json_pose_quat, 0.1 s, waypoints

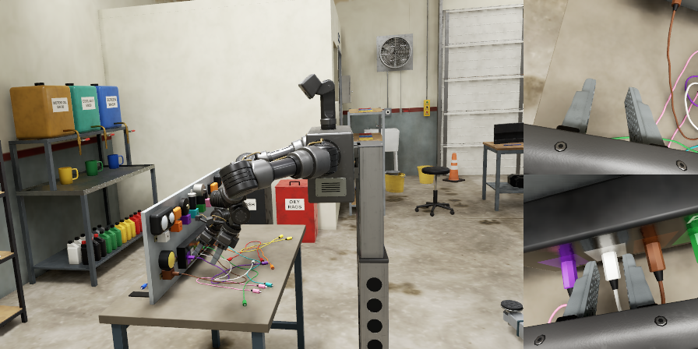R 656 -3 895, 61 -3 -79, -5 -100 0, 27. L 478 320 984, 50 0 -87, 0 -100 0, 33. Base. Camera 23 1906 1584, 16 -97 -17, -99 -15 -5
{"right": {"position": [0.656, -0.003, 0.895], "rotation": [0.010, 0.947, -0.024, 0.320], "gripper": 0.027}, "left": {"position": [0.478, 0.320, 0.984], "rotation": [0.000, 0.966, 0.000, 0.258], "gripper": 0.033}, "base": [0.000, 0.000, 0.000]}

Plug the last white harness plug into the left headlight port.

{"right": {"position": [0.649, -0.004, 0.903], "rotation": [0.010, 0.947, -0.026, 0.320]}, "left": {"position": [0.477, 0.312, 0.982], "rotation": [0.002, 0.964, -0.003, 0.265]}}
